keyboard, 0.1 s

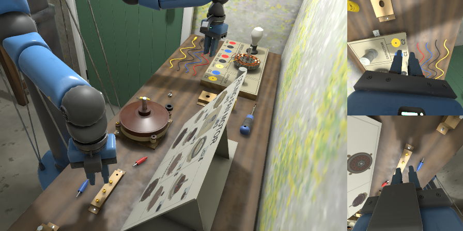R -142 519 358, 0 100 1, -98 1 -21, 21. L 181 453 934, 0 100 0, -74 0 67, 20. Base. Camera 1395, 5 65 76, 100 -8 0

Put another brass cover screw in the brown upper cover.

R> f6 s10 q4
